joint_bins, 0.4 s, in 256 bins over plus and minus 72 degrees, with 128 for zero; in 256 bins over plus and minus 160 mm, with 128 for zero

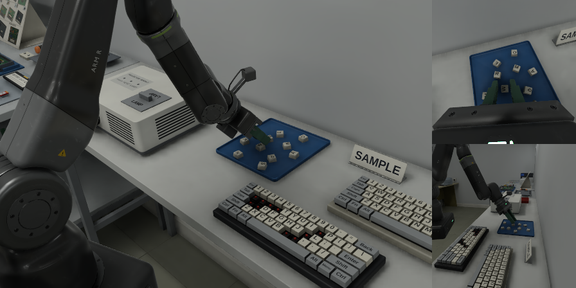R joints 18 44 111 -152 15 -18, 579 -137 38, 55 -31 -78, -49 -87 0, 26. Torso joints 442. Camera -225 -534 573, 72 46 -52, 49 -87 -10

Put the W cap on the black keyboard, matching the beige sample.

128 130 128 124 130 132 60 128
